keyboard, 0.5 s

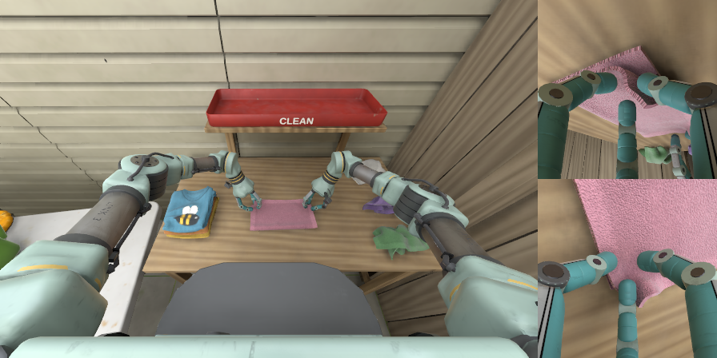R 179 665 438, -37 91 -19, -76 -18 63, 22, tips 0 -19 147, 17 9 147, -17 10 147. L -64 663 435, 38 91 -20, 1 21 98, 22, tips 0 19 147, 17 -10 147, -17 -10 147. Base. Head 0 48. Camera 699, 0 75 66, 100 0 0

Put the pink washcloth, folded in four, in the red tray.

R> f1 z8 thumb 0 -4 0 index 3 3 0 middle -3 2 0 L> d1 f1 z8 thumb 0 5 0 index 3 -1 0 middle -3 -2 0
